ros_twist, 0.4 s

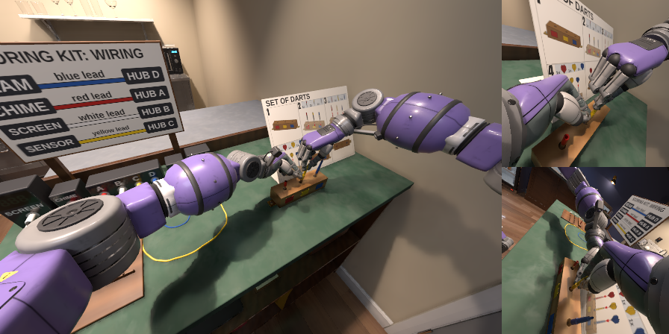R 471 -360 111, 7 17 -98, 23 96 18, 0, tips 12 39 124, 17 54 125, 7 45 70, -10 41 61. L 482 -348 76, -41 -70 -59, -86 50 0, 0, tips 13 -42 123, 17 -49 125, 6 -44 68, -10 -41 60. Base. Head -24 38. Camera 170 -35 430, 72 -32 -62, -41 -91 0

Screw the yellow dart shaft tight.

right_twist: {linear: {x: 0.000, y: 0.000, z: 0.000}, angular: {x: 0.00, y: 0.00, z: 0.00}}
right_gripper: {position: 0.004}
right_thumb: {thumb_x: -0.012, thumb_y: -0.037, thumb_z: 0.009}
right_index: {index_x: -0.002, index_y: 0.035, index_z: 0.008}
right_middle: {middle_x: 0.000, middle_y: 0.000, middle_z: 0.000}
right_ring: {ring_x: 0.000, ring_y: 0.000, ring_z: 0.000}
left_twist: {linear: {x: 0.000, y: 0.000, z: 0.000}, angular: {x: 0.00, y: 0.00, z: 0.00}}
left_gripper: {position: 0.000}
left_thumb: {thumb_x: 0.000, thumb_y: 0.000, thumb_z: 0.000}
left_index: {index_x: 0.000, index_y: 0.000, index_z: 0.000}
left_middle: {middle_x: 0.000, middle_y: 0.000, middle_z: 0.000}
left_ring: {ring_x: 0.000, ring_y: 0.000, ring_z: 0.000}
cmd_vel: {linear: {x: 0.000, y: 0.000}, angular: {z: 0.000}}
head: {pan: 0.00, tilt: 0.00}
